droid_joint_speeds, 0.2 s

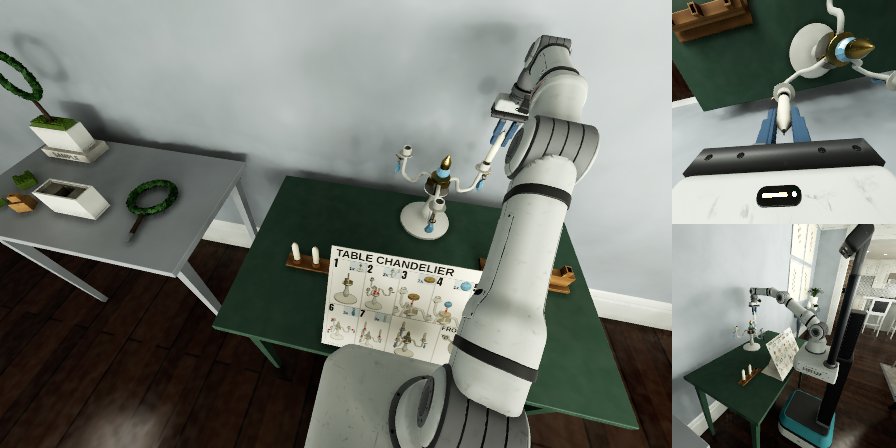R joints 11 57 37 1 87 -4, 771 -136 1091, -1 3 -100, 12 99 2, 19. Torso joints 545. Base. Head 13 52. Camera -3 167 1570, 60 14 -78, 23 -97 0

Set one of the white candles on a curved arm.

[0.00, -0.02, 0.09, 0.01, -0.09, -0.01, 0.86, 0.000, 0.000, 0.000, 0.00, 0.00, 0.00]
